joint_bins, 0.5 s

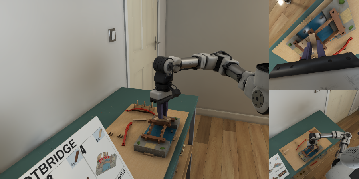R joints 65 96 -79 125 -79 96 -94, 624 -15 110, 0 0 -100, 42 91 0, 17. Torso joints 569. Base. Camera 416 765 529, 37 -86 -35, -92 -39 -3

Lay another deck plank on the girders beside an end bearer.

93 124 126 121 123 130 88 26 128 128 128 128
